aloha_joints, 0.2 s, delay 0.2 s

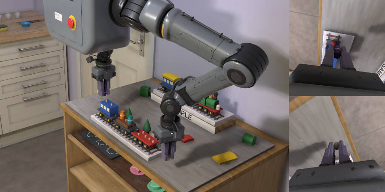R joints 55 71 -121 133 -39 -48 56, 143 -289 81, 0 0 -100, -97 25 0, 16. L joints 67 41 -116 138 -73 -42 95, 180 184 140, 0 -1 -100, 100 0 0, 20. Torso joints 763. Base. Camera -677 -1137 871, 58 70 -43, 78 -62 4
[1.171, 0.722, -2.031, 2.416, -1.282, -0.739, 1.655, 0.22, 0.951, 1.234, -2.106, 2.316, -0.676, -0.837, 0.978, 0.17, 0.763, 0.000, 0.000, 0.000]

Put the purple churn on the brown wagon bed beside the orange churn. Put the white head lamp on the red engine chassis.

[1.342, 0.189, -2.131, 2.318, -1.263, -0.569, 2.108, 0.15, 1.015, 0.810, -2.004, 2.343, -1.184, -0.849, 1.702, 0.12, 0.762, 0.000, 0.000, 0.000]
